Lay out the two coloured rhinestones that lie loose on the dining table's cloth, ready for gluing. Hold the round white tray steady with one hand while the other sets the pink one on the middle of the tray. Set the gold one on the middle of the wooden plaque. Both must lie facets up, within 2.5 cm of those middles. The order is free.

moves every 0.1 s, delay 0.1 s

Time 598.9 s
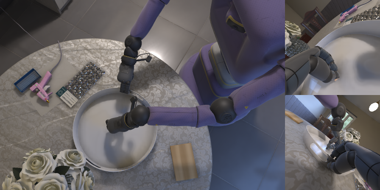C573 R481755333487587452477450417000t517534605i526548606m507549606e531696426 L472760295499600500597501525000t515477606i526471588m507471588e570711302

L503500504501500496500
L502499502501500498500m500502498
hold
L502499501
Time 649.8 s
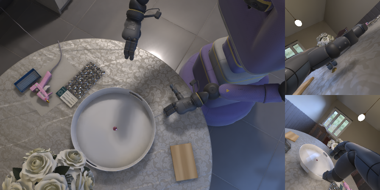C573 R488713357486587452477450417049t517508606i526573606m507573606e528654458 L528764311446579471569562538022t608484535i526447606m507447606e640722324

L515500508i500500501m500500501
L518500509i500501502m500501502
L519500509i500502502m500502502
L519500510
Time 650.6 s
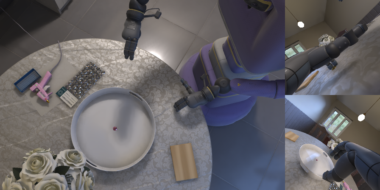C573 R488713358486587452476450417049t517508606i526573606m507573606e528654458 L541763318445578471568562538023t608484535i526446608m507446608e652721328

L520502510i500501497m500501497
L520501509
L519500509i500499498m500499498
L518500509i500498500m500498500
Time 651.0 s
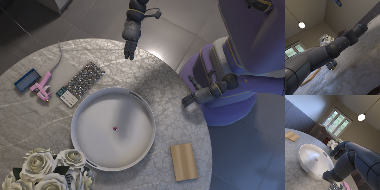C573 R488713358486587452476450417049t517508606i526573606m507573606e528654458 L549764322446579471569562538021t608484535i526448605m507448605e659720329

L515500508i500497502m500497502
L511500506500501500500i500500503m500500503
Li500503502m500503502
Li500505501m500505501
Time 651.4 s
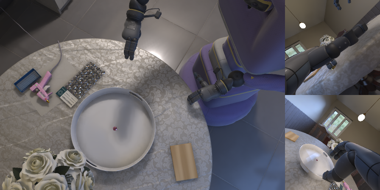C573 R488713358486587452477450417049t517508606i526573606m507573606e528654458 L555764326446579471569562537025t608484535i526444607m507444607e664719330

L501500500i500507500m500507500
Li500507498m500507498
Li500507496m500507496
Li500504497m500504497
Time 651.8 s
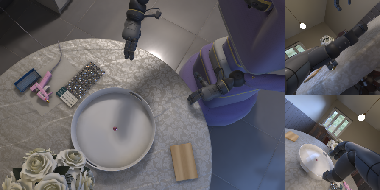C573 R488713358486587452477450417049t517508606i526573606m507573606e528654458 L555763326445578471569562537022t608484535i526447608m507447608e664718330

L502501500i500500497m500500497
L502499500i500498498m500498498
Li500497498m500497498
L500498500i500497500m500497500
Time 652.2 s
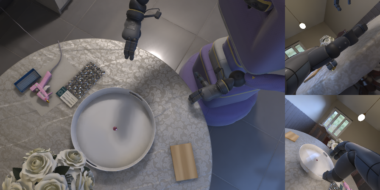C573 R488713357487587452477450417049t517508606i526573606m507573606e528654458 L555763326446579471570562537021t608484535i526448605m507448605e665718330

Li500499502m500499502
hold
Lt498498509
Lt495502518
Lt495503517i500501500m500501500
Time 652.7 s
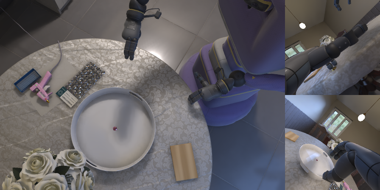C573 R488713357486587452477450417049t517508606i526573606m507573606e528654458 L555763326446579471570561537023t608484536i526446606m507446606e664718330

Lt495505515
Lt494505513
Lt494505512
Lt494504510
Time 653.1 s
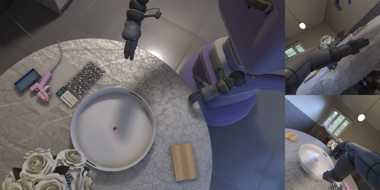C573 R488713358486587452477450417049t517508606i526573606m507573606e528654458 L555763326446579471570561537027t602489557i526447606m507447606e664718330

Lt494504508
Lt494504508
Lt495503506
Lt496502505
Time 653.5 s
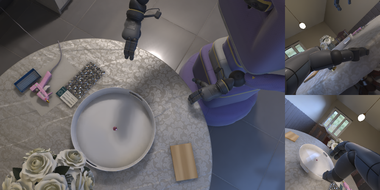C573 R488713358486587452477450417049t517508606i526573606m507573606e528654458 L555763326446579471570562537031t595494568i526447606m507447606e664718330

Lt496502505
Lt496502505
Lt495503505
Lt492504508
